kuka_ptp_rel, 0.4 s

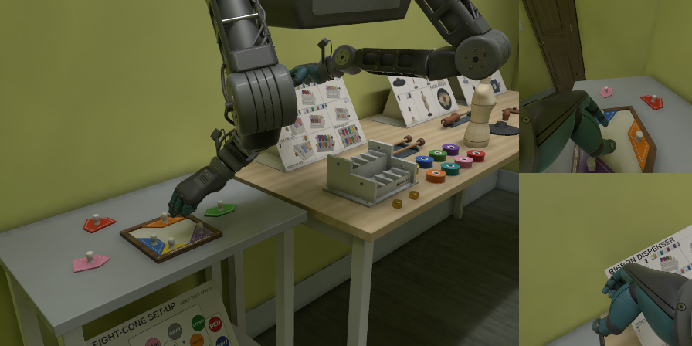R joints -48 14 -4 137 27 -25 46, 340 -143 275, 37 76 -54, 90 -44 0, 50, tips 15 14 124, 21 79 125, 4 79 126, -12 80 122. L joints -46 12 -22 112 -58 -77 158, 186 285 69, 52 11 -85, 21 -98 0, 16, tips 15 -25 124, 15 -68 126, 6 -44 74, -10 -40 66. Torso joints 571. Base. Camera -777 756 580, 75 -55 -37, -60 -80 -2

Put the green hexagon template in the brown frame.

R: PTP_REL {A1 0.10, A2 -0.01, A3 -0.12, A4 -0.26, A5 -0.01, A6 0.18, A7 -0.06}
R: GRIP(49.7)
L: PTP_REL {A1 7.33, A2 -3.63, A3 -11.42, A4 -6.95, A5 -5.21, A6 -4.58, A7 -0.98}
L: GRIP(15.5)
SET_torso({t1 1.4})
